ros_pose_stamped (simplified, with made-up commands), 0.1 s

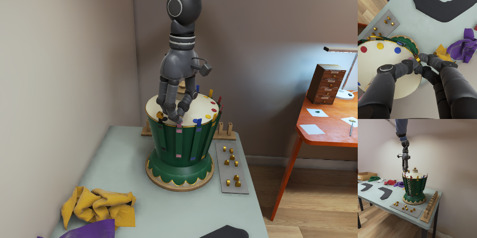R 707 158 297, 0 4 -100, 11 99 4, 0, tips 0 -8 174, 15 11 178, -15 0 173. Base. Camera 371 604 619, 51 -69 -52, -79 -61 3
pose: {position: {x: 0.7075, y: 0.1576, z: 0.2965}, orientation: {x: -0.055, y: -0.998, z: -0.019, w: 0.000}}
gripper: {position: 0.0000}
thumb: {thumb_x: 0.0000, thumb_y: -0.0078, thumb_z: 0.1741}
index: {index_x: 0.0152, index_y: 0.0108, index_z: 0.1775}
middle: {middle_x: -0.0152, middle_y: 0.0001, middle_z: 0.1733}
base: {forward: 0.0000, left: 0.0000, turn_left: 0.000}

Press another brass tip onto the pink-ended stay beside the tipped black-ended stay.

pose: {position: {x: 0.7076, y: 0.1560, z: 0.2866}, orientation: {x: -0.055, y: -0.998, z: -0.017, w: -0.001}}
thumb: {thumb_x: 0.0000, thumb_y: 0.0222, thumb_z: 0.1557}
index: {index_x: 0.0152, index_y: -0.0221, index_z: 0.1587}
middle: {middle_x: -0.0152, middle_y: -0.0176, middle_z: 0.1624}
